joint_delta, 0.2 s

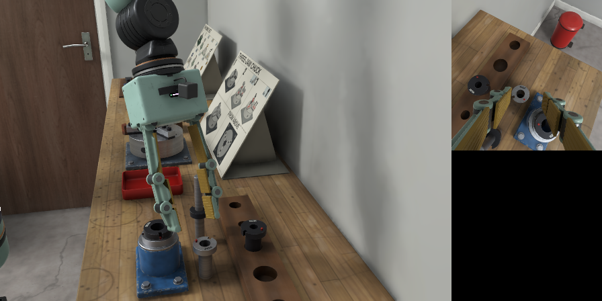R joints 29 30 123 118 -17 -83, 621 -434 133, 15 -38 -91, -92 -38 1, 64. Torso joints 152. Camera 557 -1085 530, 17 90 -40, 98 -19 -1

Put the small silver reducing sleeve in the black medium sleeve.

R519507502469554435500
